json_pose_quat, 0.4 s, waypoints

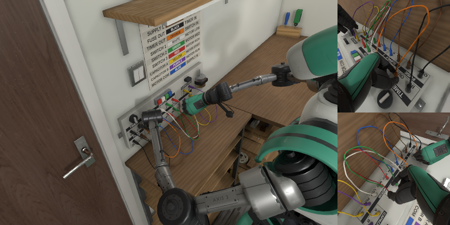R 552 -52 186, 75 -43 -50, 31 90 -31, 8, tips 15 31 125, 16 64 126, 7 43 74, -10 40 66, -22 40 59. L 647 169 174, 82 20 -54, 6 91 42, 0, tips 14 -37 124, 16 -57 126, 7 -45 63, -10 -43 56, -22 -42 52. Base. Camera 26 596 831, 56 -54 -63, -74 -66 -9
{"right": {"position": [0.552, -0.052, 0.186], "rotation": [0.450, 0.068, 0.864, -0.215], "gripper": 0.008, "thumb": [0.015, 0.031, 0.125], "index": [0.016, 0.064, 0.126], "middle": [0.007, 0.043, 0.074], "ring": [-0.010, 0.040, 0.066], "little": [-0.022, 0.040, 0.059]}, "left": {"position": [0.647, 0.169, 0.174], "rotation": [0.444, 0.123, 0.869, 0.178], "gripper": 0.000, "thumb": [0.014, -0.037, 0.124], "index": [0.016, -0.057, 0.126], "middle": [0.007, -0.045, 0.063], "ring": [-0.010, -0.043, 0.056], "little": [-0.022, -0.042, 0.052]}, "base": [0.000, 0.000, 0.000]}

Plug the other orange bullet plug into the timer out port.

{"right": {"position": [0.554, -0.052, 0.185], "rotation": [0.450, 0.063, 0.865, -0.214], "gripper": 0.016, "thumb": [0.015, 0.023, 0.125], "index": [0.015, 0.071, 0.126], "middle": [0.006, 0.043, 0.074], "ring": [-0.010, 0.040, 0.065], "little": [-0.021, 0.039, 0.059]}, "left": {"position": [0.654, 0.170, 0.174], "rotation": [0.445, 0.123, 0.869, 0.179], "gripper": 0.001, "thumb": [0.016, -0.047, 0.121], "index": [0.018, -0.048, 0.123], "ring": [-0.010, -0.043, 0.057], "little": [-0.022, -0.042, 0.051]}, "base": [0.001, 0.000, -0.001]}
